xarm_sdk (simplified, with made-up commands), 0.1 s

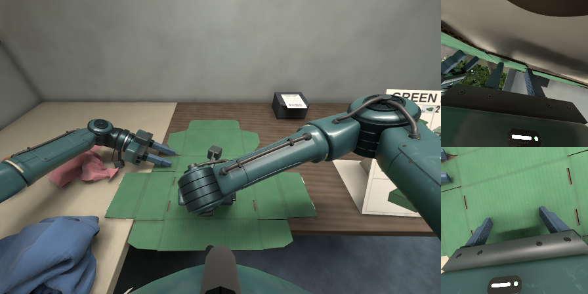R 391 31 18, 51 0 -86, 0 -100 0, 100. L 535 165 17, -3 -88 -47, 100 2 -10, 45. Base. Head 0 42. Camera 111 0 442, 75 0 -67, 0 -100 0
right.set_servo_cartesian([390.7, 30.6, 18.0, -180.0, -30.9, 0.2])
right.set_gripper_position(771)
left.set_servo_cartesian([535.0, 164.8, 17.0, -168.6, 61.2, 101.3])
left.set_gripper_position(350)
base.move(0.0, 0.0, 0.0)
head.move(0.0, 42.0)

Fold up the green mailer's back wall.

right.set_servo_cartesian([391.9, 30.5, 5.1, -179.8, -29.9, 0.0])
right.set_gripper_position(773)
left.set_servo_cartesian([532.2, 156.9, 13.9, -167.9, 61.2, 101.7])
base.move(-0.1, -0.2, 0.0)
head.move(0.1, 41.9)
